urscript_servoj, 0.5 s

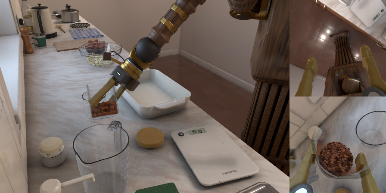R joints 119 11 -35 89 -27 8 -68, 536 -605 113, 43 -54 -73, -85 4 -53, 89. L joints 156 -9 38 70 -9 -85 39, 430 -16 421, 0 1 -100, 0 -100 -1, 100. Torso joints 496. Camera 1068 -279 469, -82 -30 -48, -34 94 0
servoj([2.0705, 0.1931, -0.6149, 1.5449, -0.4645, 0.1355, -1.1843]) # right
rq_move(29) # right
servoj([2.7233, -0.1610, 0.6674, 1.2300, -0.1511, -1.4768, 0.6852]) # left
rq_move(0) # left
set_torso([0.496])

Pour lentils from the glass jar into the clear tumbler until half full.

servoj([2.2400, 0.4945, -0.5030, 1.5990, -0.5930, 0.4060, -1.2546]) # right
rq_move(54) # right
servoj([2.7249, -0.1600, 0.6672, 1.2338, -0.1515, -1.4744, 0.6852]) # left
